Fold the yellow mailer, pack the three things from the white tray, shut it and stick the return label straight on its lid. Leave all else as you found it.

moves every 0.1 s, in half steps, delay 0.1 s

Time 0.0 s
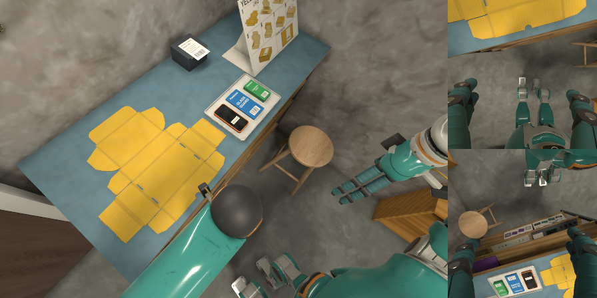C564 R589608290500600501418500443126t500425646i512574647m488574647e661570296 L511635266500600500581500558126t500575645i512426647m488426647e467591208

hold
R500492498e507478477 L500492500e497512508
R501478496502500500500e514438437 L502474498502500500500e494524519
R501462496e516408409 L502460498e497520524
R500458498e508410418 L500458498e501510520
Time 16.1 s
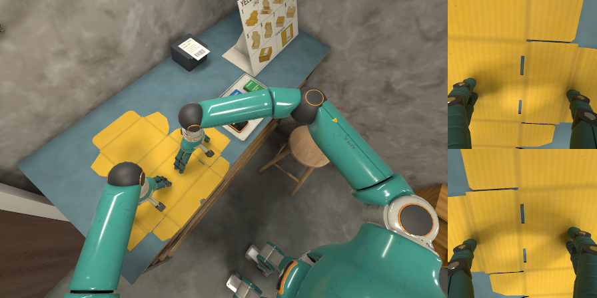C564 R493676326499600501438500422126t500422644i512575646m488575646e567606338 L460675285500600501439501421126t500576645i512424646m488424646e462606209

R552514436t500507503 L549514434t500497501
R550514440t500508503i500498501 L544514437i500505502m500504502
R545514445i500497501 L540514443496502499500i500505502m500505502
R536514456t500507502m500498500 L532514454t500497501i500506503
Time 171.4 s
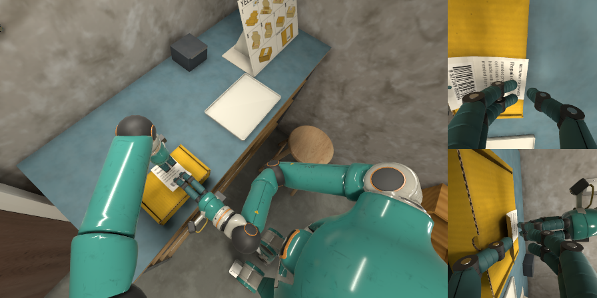C564 R485652296427523564483403515022t500477646i512516647m488516647e564675313 L467655315504598518424491564013t500515646i512485647m488486647e474584232

hold
Rt500499500
Rt500500499 L498500500
L496500499
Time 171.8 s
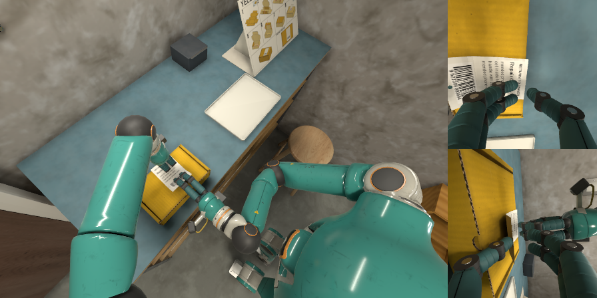C564 R485652296427523564483403515021t500477646i512516647m488516647e564675313 L467655315504598518424491564012t500515646i512486647m488486647e474584232

hold
Rt500500501
hold
hold
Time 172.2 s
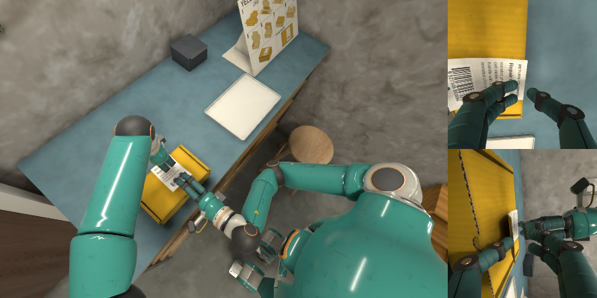C564 R485652296427523564483403515020t500478646i512516647m488516647e565675313 L467655315504598518424491564012t500515646i512486647m488486647e474584232

hold
hold
R498504500493500493500t500501500i500495500m500495500e502508482 L489494478
R498506502486500484500e503516462 L477486457
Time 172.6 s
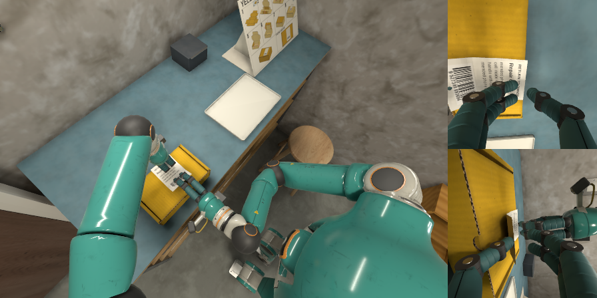C564 R485653296428526564481403517019t500479646i512515647m488515647e565676311 L466655314504598517424491564012t500515646i512486647m488486647e474583230

R498508500484500482500i500495500m500495500e502518454 L472488448
R498508500484500482500i500495500m500495500e498516451 L474496450
R498508502484500482500i500495500m500495500e496512449 L474502454
R498506502484500482500i500495500m500495500e494506449 L473508458
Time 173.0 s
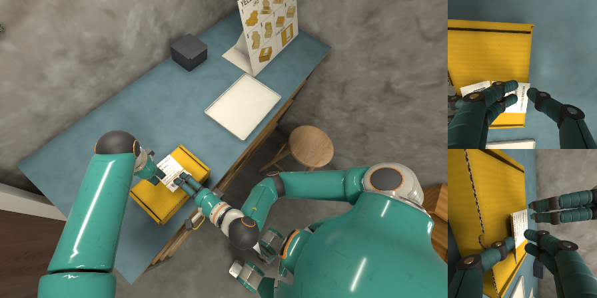C564 R485655296433544560467410529011t500481646i512509647m488509647e564679300 L460653303503598518424491564012t500515646i512486647m488486647e470582220

R496506503484500482500t500501500i500499500m500499500e490500448 L480516467
R496506503484500482500t500506498i500497498m500497498e490498452 L486520480
Rt500512496i500494496m500494496 L493522491
Rt500516493i500489494m500489494 L498520498
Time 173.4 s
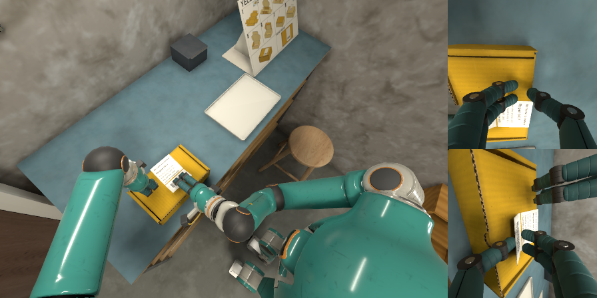C564 R484656297439557554457418538002t500486644i512505645m488505645e562678291 L457657298504598518424491564012t500515646i512486647m488486647e468583216

R500500502500500500500 L500514500
Rt500511495i500491496m500491496
R496494503
R493484505t500510496m500492497
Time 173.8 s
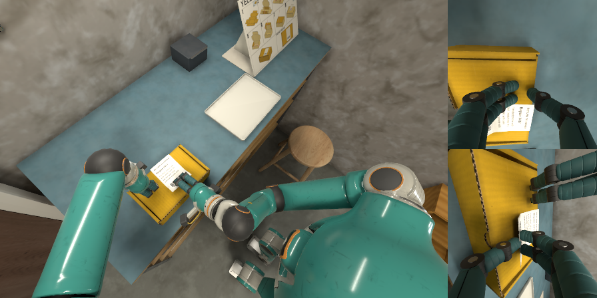C564 R484656297439557554457418538000t500489643i512503644m488502644e562678292 L457658298504598517424491564012t500515646i512487645m488486647e468583216

R491478507 Li500498502
R489476511
R484480514t500510496i500491496m500491496
R480482518
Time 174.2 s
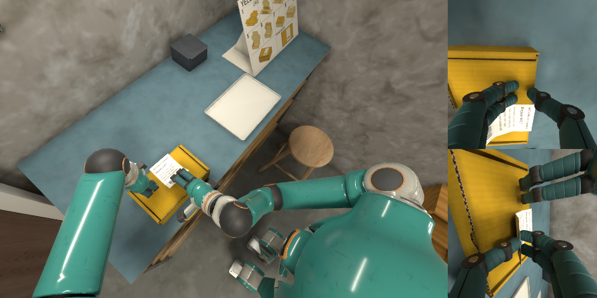C564 R482651299439558554457418538000t500490643i512503644m488502645e558675292 L457658298503598517424491564012t500515646i512487646m488486647e468583216

R480486516 Li500497502
R482490514i500490496m500490496
R489494509 Li500497503
hold
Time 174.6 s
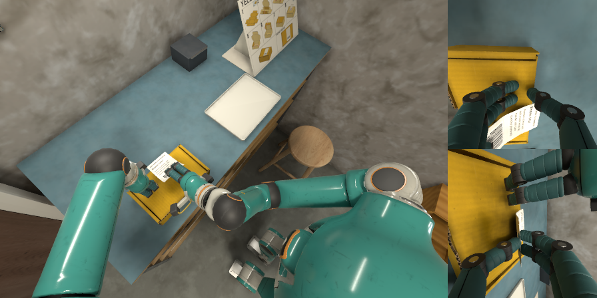C564 R478648302439558554457418538000t500489643i512502645m488502645e556672293 L457657298503598517424491564012t500515646i512487646m488486647e468583216

Rt500512495m500490495 L498510500
hold
Li500496502
Li500495502
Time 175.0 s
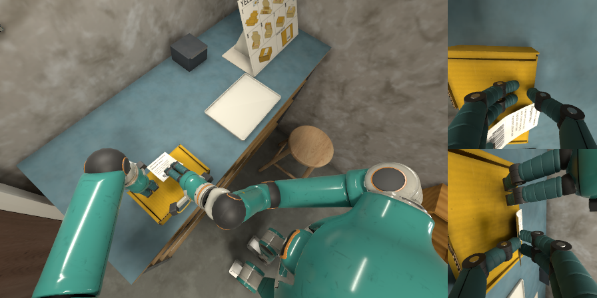C564 R478648302439557554457418538000t500490644i512502645m488502645e556672293 L457657298503598517424491564012t500515646i512487646m488486647e468583216

R498502502
R498502504
hold
Li500495503
R498500500
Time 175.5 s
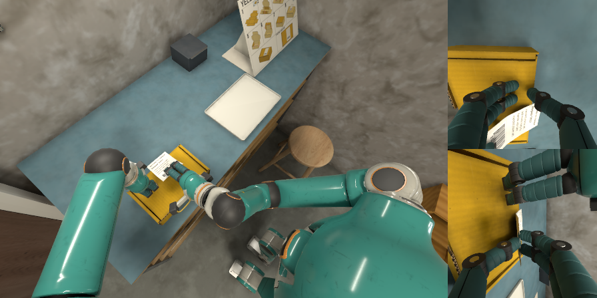C564 R478649302439557554457418538000t500490644i512502645m488502645e556673293 L457657298503598517424491564012t500515646i512487646m488486647e468583216

Li500494503
R498498500502500502500
R498494500503500504500
R500488500507500509500
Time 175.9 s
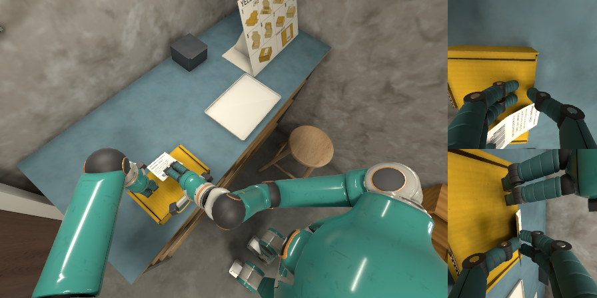C564 R478648302438556555459417537000t500490644i512502645m488502645e556673293 L457657298503598518424491564012t500515646i512487646m488486647e468583216

R502484498514500516500
R507486495520500521500
R514492488519500523500 Li500493503
R520496482519500523500 L500496502
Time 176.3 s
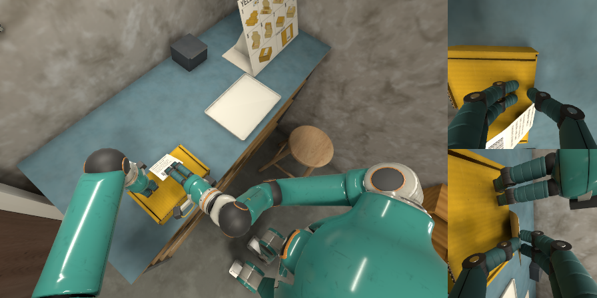C564 R480644301431539561471408526000t500490644i512502645m488502645e561676296 L457657298503598518424491564012t500515646i512487647m488486647e468583216

R525502479520500521500i500489495 L499470508
R525508477516500516500 L504444519i500495501
R523512481509500511500 L512432530i500503498e519472523
R516512488 L515448526i500505498
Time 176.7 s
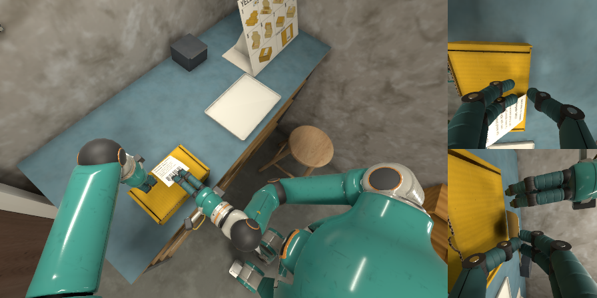C564 R485645296427523564483403515000t500489644i512502645m488502645e567682298 L458647301504598518424491564015t500515646i512481649m488486647e470580218

L508476513i500505498
hold
L498500500
hold
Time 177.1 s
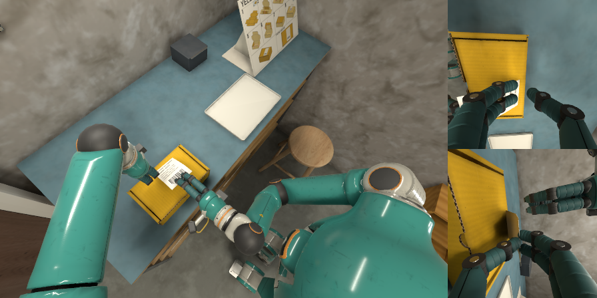C564 R485646296427523564483403515000t500489644i512502645m488502645e568682298 L459644303504598518424491564012t500515646i512486647m488486647e471578220

R500502500 L507502509
R500508502500498500500 L517506524
R502514502500496500500e510506515 L524510533
R504516501500494500500 L525510538
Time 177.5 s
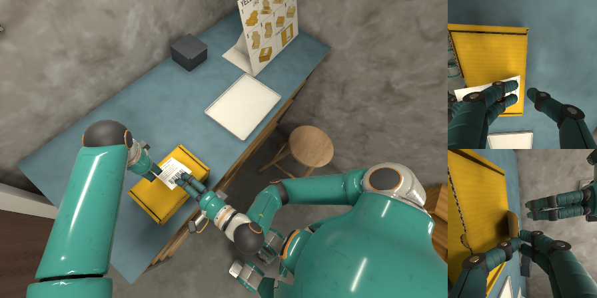C564 R486648296426523563483403515000t500489644i512502645m488502645e569683299 L462645307504598518424491564012t500515646i512486647m488486647e472579224

R504516499 L524512535
R506518497500498500500 L523518529
R506520497500498500500 L517526522e509506523
R506518497 L510532513
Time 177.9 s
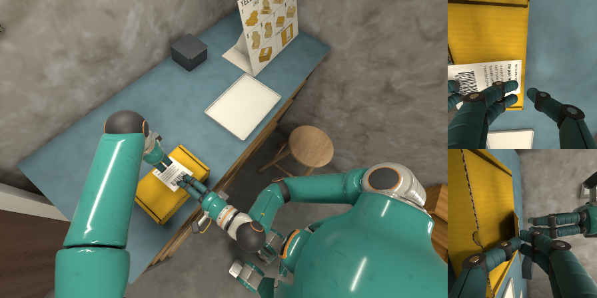C564 R487651295424523561483403515000t500489644i512502645m488502645e573685300 L467649314504598517424492564012t500515646i512486647m488486647e475581230

R504512497 L505528507
R502506498
hold
hold
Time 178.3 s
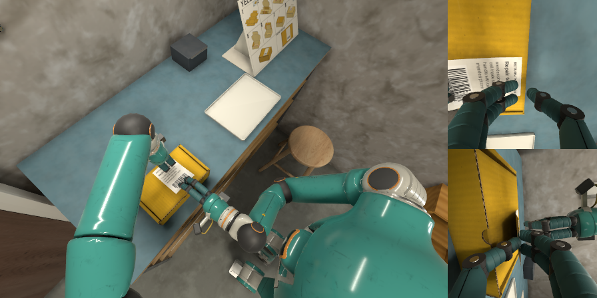C564 R487653295424523561483403514000t500489644i512502645m488502645e574685300 L467653315504598518424491564012t500515646i512486647m488486647e474583231

hold
hold
R500500498
hold
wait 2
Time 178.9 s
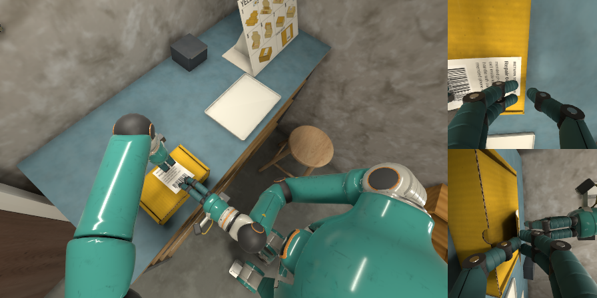C564 R488653295424523561483403514000t500489644i512502645m488502645e574685300 L467653315504598518424491564012t500515646i512486647m488486647e474583231

L502510502
L504520502
R500502502 L504524501
L502520500
L500514500
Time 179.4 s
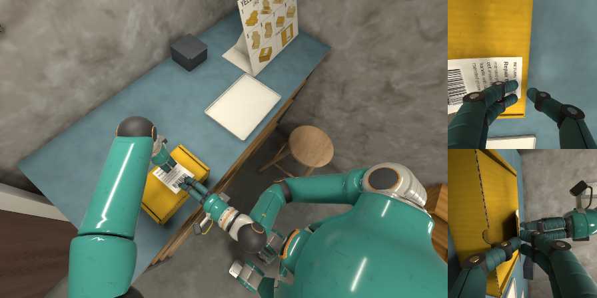C564 R488653295424523561483403514000t500489644i512502645m488502645e574686300 L468656315504598517424491564012t500515646i512486647m488486647e474585232

R498500500t500509496i500492496m500492496 L500510500
Rt500503499i500497499m500497499
R500500500t500499500i500501500m500501500 Li500499501
Rt500498500i500502500m500502500
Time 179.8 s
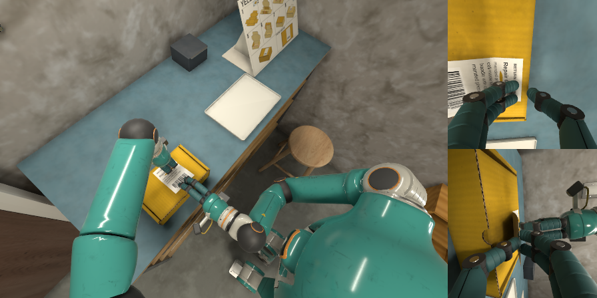C564 R487653295424523561483403514000t500489644i512502646m488502645e574685300 L468657315504598518424491564012t500515646i512487646m488486647e474585232

Rt500497500i500504500m500504500
Rt500496500i500505500m500505500 Li500498502
Rt500492501i500511501m500511501
Rt500491501i500510501m500510501 Li500497502
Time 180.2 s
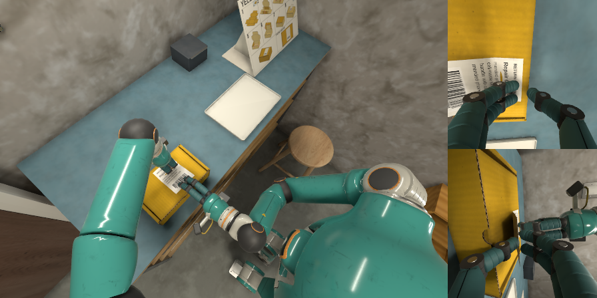C564 R487653295424523561483403514003t500486644i512506646m488506645e574686300 L468657315504598517424491564012t500515646i512487646m488486647e474585232

Rt500491502m500508501
Rt500493501
Rt500495501i500502500
Rm500501500 Li500496502
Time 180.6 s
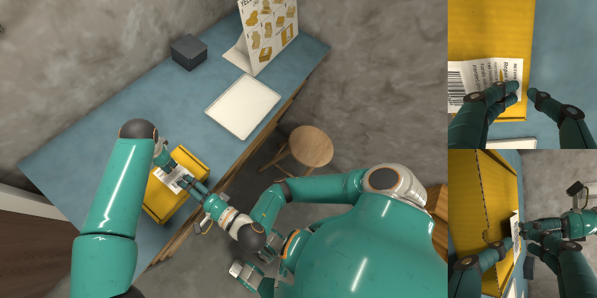C564 R487653295424523561483403514020t500478645i512515647m488515646e574685300 L468657315504598517424491564012t500515646i512487646m488486647e474585232

hold
hold
R507502495
R513502490t500498501 L498506500i500495502
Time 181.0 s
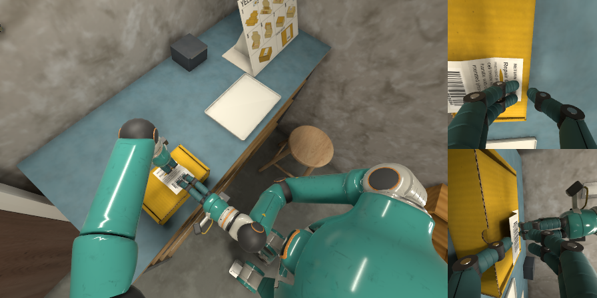C564 R488653295424523561483403515022t500477645i512516647m488516646e574686300 L468657315504598517424491564012t500515646i512487646m488486647e474585232

R518502486
R520500482t500501500
R520500482t500504499 L498506500i500495502
R522500489t500507499e513512479
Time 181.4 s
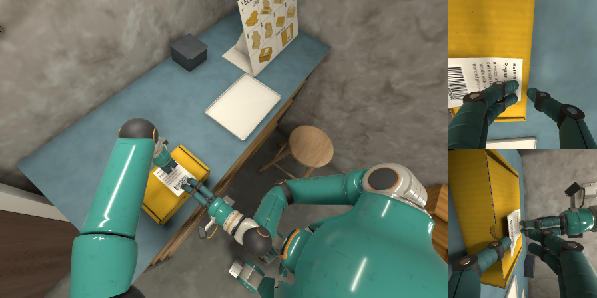C564 R492653291424523561483403515023t500475646i512516647m488516646e576687298 L468657315504598517424491564012t500515646i512487646m488486647e474585232

R528496518500506500500t500507499e525518481 L505506495
R536494547500512500500t500498500i500507500m500507500e532520488 L511506489
R538492563500514500500t500487500i500516500m500516500e530514504 L518506484i500494503
R538490565500512500500t500480500i500521500m500521500e530514502 L523506479
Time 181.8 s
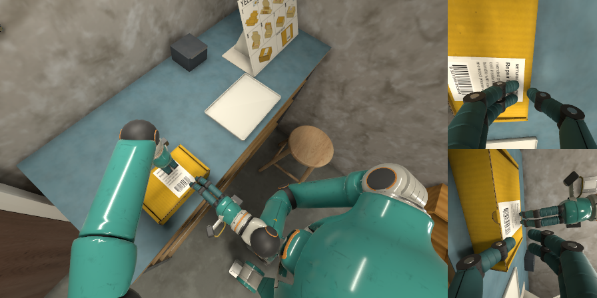C564 R499652297428523565483403516022t500479645i512519647m488518647e582691296 L470657314503598518424491564012t500515646i512487646m488486647e473584230

R532486569498508498500i500517500m500517500e529512496 L527506475i500493503e498482482
R527484570499504496500e519506508 L527506475e500482482
R525480570497502496500e509500525 L529506476i500492503e498484482
R525480572495500495500e502496533 L530508474i500492503
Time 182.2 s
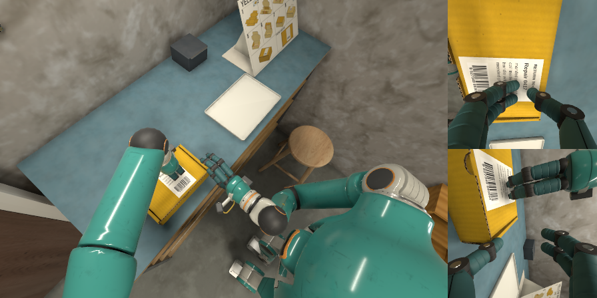C564 R506649312432525568482403518058t500462645i512537647m488537647e586692298 L475657309503598518424491564011t500515646i512488646m488486647e473580226

R523472570493494493500 L530506474i500491503
R522466567491490489500 L528506473
R520462565490488487500e459478509 L527506475
R521464559488488486500e449474502 L525508477i500491502
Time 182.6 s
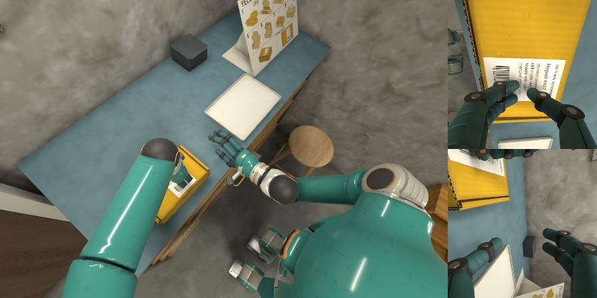C564 R511643327430534563474406523060t500461645i512538647m488538647e581689303 L481658304503598518424491564012t500515646i512487647m488486647e473577222

R514476534493492491500e465480506 L523508479
R504490513498498498500 L518506482
R500500502 L514506488
L507502493t500504500i500487502m500496500
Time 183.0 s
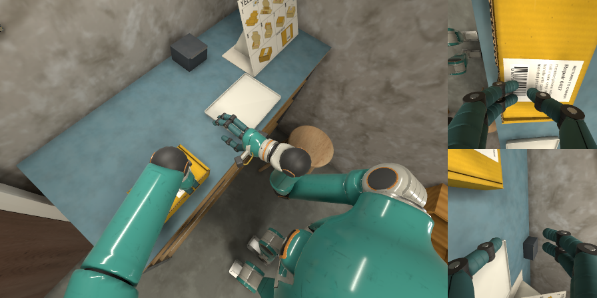C564 R513639333429541557469409525060t500461645i512538647m488538647e577687304 L486658300503598518424491564012t500515646i512486646m488486647e473576220

L499480496t500512500i500477501m500488500
L489456493t500518500i500470500m500482500e504482482
L465442475501500494500t500515500i500485499e495484457
L441446456501500490500i500498499e482500435
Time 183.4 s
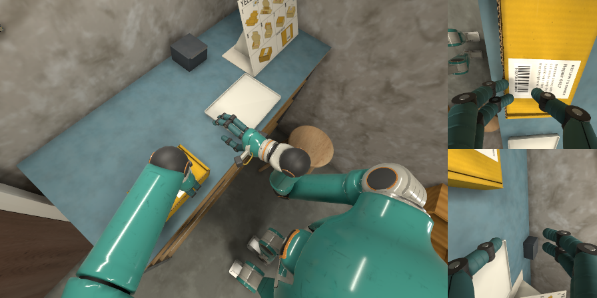C564 R513639333429540558469409526060t500461645i512538647m488538647e577687304 L484652298504598518424492564043t500528646i512463648m488474647e472573215

L426450446502500488500i500506500e481506429
L424454444500500486500i500506500e484510433
L426452444500500486500e489508442
L434456447502502488500
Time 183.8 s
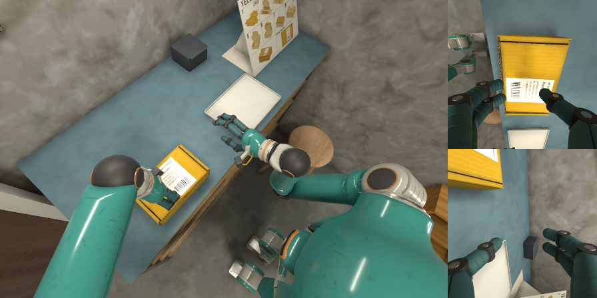C564 R513639333429540558469409526060t500461645i512538647m488538647e577687304 L468640287514597519423498564050t500534646i512466647m488468647e469575201

L458474466
L485492490
hold
hold
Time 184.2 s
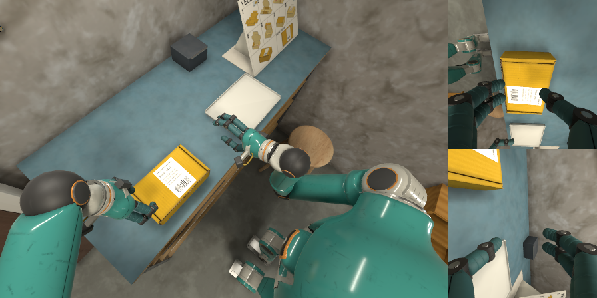C564 R513639333429540558469409526060t500461645i512538647m488538647e577687304 L461635281518596519424501565050t500534646i512467647m488467647e468576197

hold
hold
hold
hold
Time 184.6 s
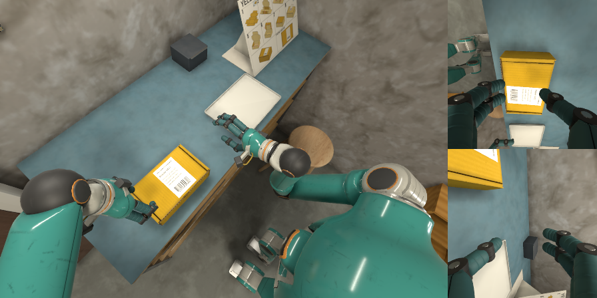C564 R513639333429540558469409526060t500461645i512538647m488538647e577687304 L461635281517597519424501565050t500534646i512467647m488467647e468576197

hold
hold
hold
hold
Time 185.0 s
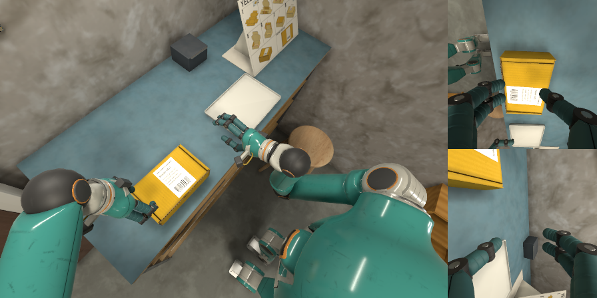C564 R513639333429540558469409526060t500461645i512538647m488538647e577687304 L461635281517597519424501565050t500534646i512467647m488467647e468576197

done
